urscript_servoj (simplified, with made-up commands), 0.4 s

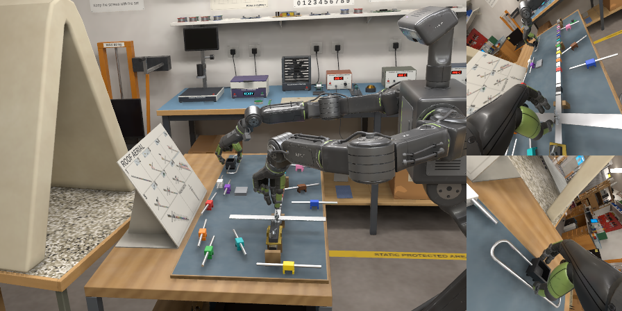R joints 74 37 -73 45 53 -51 8, 696 -425 47, 0 -30 -95, 100 2 0, 46, tips 15 16 124, 24 78 125, 7 78 126, -10 40 66, -21 39 59. L joints 96 52 -102 105 99 -46 -12, 480 137 112, 0 0 -100, -47 88 1, 20, tips 15 -29 124, 24 -64 125, 6 -64 125, -10 -41 66, -21 -39 59. Torso joints 411. Base. Camera 378 1431 683, 15 -94 -31, -99 -14 -5
right: servoj([1.2943, 0.6516, -1.2732, 0.7922, 0.9299, -0.8964, 0.1461])
right: rq_move(132)
right: set_thumb([0.015, 0.016, 0.124])
right: set_index([0.024, 0.078, 0.125])
right: set_middle([0.007, 0.078, 0.126])
right: set_ring([-0.010, 0.040, 0.066])
right: set_little([-0.021, 0.039, 0.059])
left: servoj([1.6824, 0.9004, -1.7842, 1.8369, 1.7342, -0.8004, -0.2158])
left: rq_move(201)
left: set_thumb([0.015, -0.029, 0.124])
left: set_index([0.024, -0.064, 0.125])
left: set_middle([0.006, -0.064, 0.125])
left: set_ring([-0.010, -0.041, 0.066])
left: set_little([-0.021, -0.039, 0.059])
set_torso([0.411])
set_base([0.000, 0.000, 0.0000])

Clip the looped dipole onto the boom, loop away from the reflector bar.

right: servoj([1.2951, 0.6521, -1.2724, 0.7912, 0.9310, -0.8966, 0.1439])
right: rq_move(160)
right: set_thumb([0.015, 0.021, 0.125])
right: set_index([0.024, 0.073, 0.125])
right: set_middle([0.007, 0.072, 0.126])
right: set_ring([-0.010, 0.040, 0.065])
left: servoj([1.6828, 0.9027, -1.7844, 1.8407, 1.7325, -0.8004, -0.2137])
left: rq_move(170)
left: set_thumb([0.015, -0.023, 0.124])
left: set_index([0.024, -0.070, 0.125])
left: set_middle([0.006, -0.070, 0.125])
set_base([0.000, 0.000, -0.0002])
